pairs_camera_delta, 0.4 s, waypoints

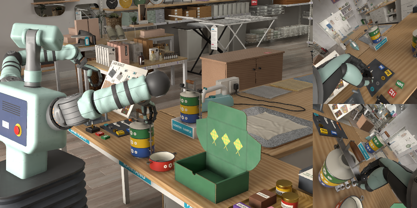R -32 73 1925, 4 95 30, 55 -27 79, 19, tips 13 24 104, 18 55 105, 3 56 106. L -312 -103 2246, 14 99 6, -90 15 -41, 18, tips 12 -23 105, 18 -53 105, 4 -54 105. Base. Camera 812, -4 -96 -29

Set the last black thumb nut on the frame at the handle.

R: position x=+0 y=+2 z=+0 rotation rx=-0.1 ry=+0.0 rz=+0.1 grip=+8 thumb thumb_x=+0 thumb_y=-5 thumb_z=+0 index index_x=+0 index_y=+5 index_z=+0 middle middle_x=+0 middle_y=+5 middle_z=+0 | L: position x=+0 y=+0 z=+0 rotation rx=-0.1 ry=+0.1 rz=+0.1 grip=-15 thumb thumb_x=+2 thumb_y=-14 thumb_z=-4 index index_x=+0 index_y=+8 index_z=-2 middle middle_x=+0 middle_y=+6 middle_z=-2 | base forward=+0 left=+0 turn_left=+0.0
